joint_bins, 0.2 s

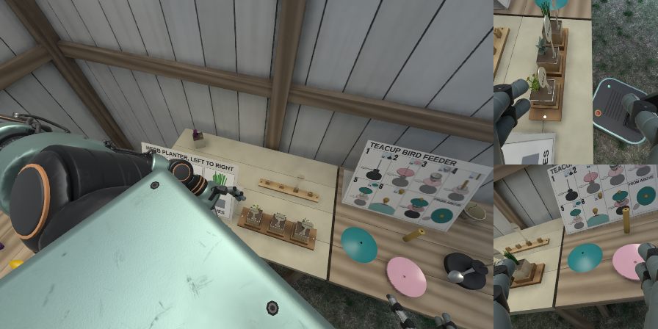R joints -38 36 111 109 -19 22, 403 -256 239, 78 50 -37, 42 -86 -29, 126, tips 0 -75 146, 12 74 147, -12 74 147. L joints -52 70 120 96 -26 19, 283 271 218, 28 -61 -74, -91 -41 0, 100, tips 0 59 146, 12 -58 147, -12 -58 147. Torso joints 931. Base. Camera 104 50 882, 43 40 -81, 68 -74 0

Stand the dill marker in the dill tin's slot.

done
